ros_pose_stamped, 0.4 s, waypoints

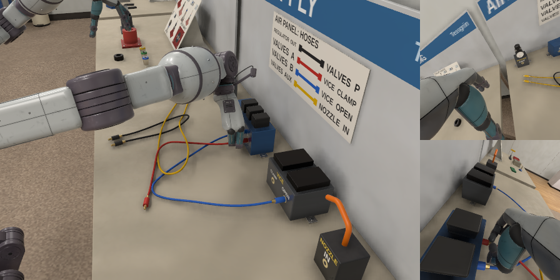R 946 -176 34, 17 11 -98, -34 -93 -17, 0, tips 19 47 133, 27 67 136, 9 55 79. L 675 380 282, 1 0 -100, -97 -25 -1, 119, tips 21 14 152, 30 -130 154, 6 -130 154. Base. Camera 516 -1000 678, 31 77 -56, 92 -38 -1
right_pose: {position: {x: 0.9465, y: -0.1760, z: 0.0340}, orientation: {x: -0.979, y: 0.177, z: -0.074, w: 0.071}}
right_gripper: {position: 0.0000}
right_thumb: {thumb_x: 0.0194, thumb_y: 0.0468, thumb_z: 0.1327}
right_index: {index_x: 0.0275, index_y: 0.0672, index_z: 0.1356}
right_middle: {middle_x: 0.0090, middle_y: 0.0552, middle_z: 0.0793}
left_pose: {position: {x: 0.6754, y: 0.3803, z: 0.2817}, orientation: {x: -0.790, y: 0.613, z: -0.004, w: 0.002}}
left_gripper: {position: 0.1190}
left_thumb: {thumb_x: 0.0214, thumb_y: 0.0135, thumb_z: 0.1519}
left_index: {index_x: 0.0299, index_y: -0.1296, index_z: 0.1536}
left_middle: {middle_x: 0.0058, middle_y: -0.1301, middle_z: 0.1545}
base: {forward: 0.0000, left: 0.0000, turn_left: 0.000}

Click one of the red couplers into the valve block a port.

right_pose: {position: {x: 0.9429, y: -0.1752, z: 0.0329}, orientation: {x: -0.979, y: 0.178, z: -0.074, w: 0.071}}
right_thumb: {thumb_x: 0.0265, thumb_y: 0.0610, thumb_z: 0.1249}
right_index: {index_x: 0.0306, index_y: 0.0528, index_z: 0.1264}
right_middle: {middle_x: 0.0090, middle_y: 0.0544, middle_z: 0.0800}
left_pose: {position: {x: 0.6780, y: 0.3810, z: 0.2806}, orientation: {x: -0.790, y: 0.613, z: -0.003, w: -0.001}}
base: {forward: -0.0001, left: 0.0000, turn_left: 0.000}
